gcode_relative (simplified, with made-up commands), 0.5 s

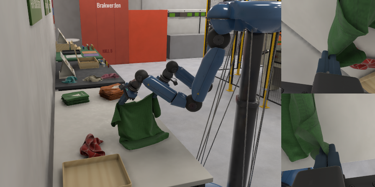R 442 24 261, 49 -2 -87, 61 -70 37, 6. L 606 192 259, 60 -13 -79, -54 67 -52, 3. Base. Camera 103 1593 800, 25 -92 -31, -96 -26 0

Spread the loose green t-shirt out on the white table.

T1 G91 G1 X-20.1 Y18.8 Z0.3 A0.2 B-0.1 C1.4 S0.0
T2 G91 G1 X-24.3 Y23.4 Z0.6 A-0.3 B0.1 C1.5 S5.1
M100 (base) 19.2 -7.8 -1.6
